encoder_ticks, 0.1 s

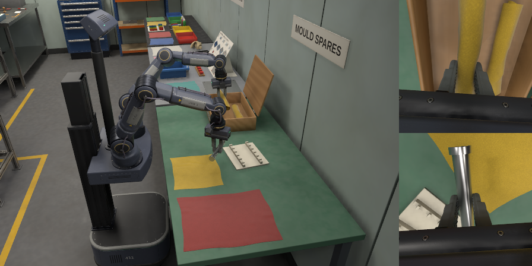R joints -3 26 -9 82 -17 71 -61, 508 -297 100, 0 0 -100, -88 48 0, 21. L joints 2 43 18 56 -33 84 -74, 611 212 130, 7 0 -100, 100 1 7, 24. Torso joints 407. Base. Camera 314 -1564 948, 8 86 -51, 99 -10 -2
2017,2345,1950,2981,1853,2854,1354,21,2069,2539,2257,2684,1670,2999,1201,24,407,0,0,2048

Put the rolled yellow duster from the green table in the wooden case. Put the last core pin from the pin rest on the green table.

2026,2293,1967,3048,1838,2842,1270,0,2062,2597,2250,2630,1658,2981,1190,14,407,0,0,2048
